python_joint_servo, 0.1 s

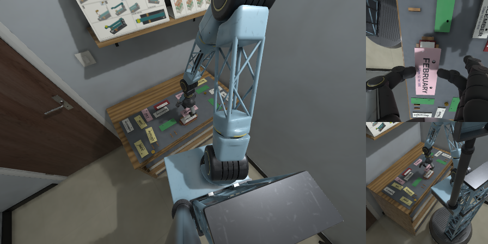R joints 14 31 15 132 -23 20 2, 530 -8 949, 0 0 -100, 95 32 0, 46, tips 0 -37 159, 30 96 176, 0 33 160, -30 94 176. Torso joints 602. Base. Camera 4 184 1736, 48 -14 -86, -28 -96 0
arm.servo_j([0.242, 0.542, 0.256, 2.301, -0.400, 0.341, 0.035])
arm.gripper.move(0.046)
arm.move_thumb(0.000, -0.037, 0.159)
arm.move_index(0.030, 0.096, 0.176)
arm.move_middle(0.000, 0.033, 0.160)
arm.move_ring(-0.030, 0.094, 0.176)
torso.move(0.602)
base.move(0.000, 0.000, 0.000)

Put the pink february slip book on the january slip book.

arm.servo_j([0.210, 0.585, 0.219, 2.298, -0.420, 0.299, 0.054])
arm.gripper.move(0.031)
arm.move_thumb(0.000, -0.033, 0.157)
arm.move_middle(0.000, 0.028, 0.158)
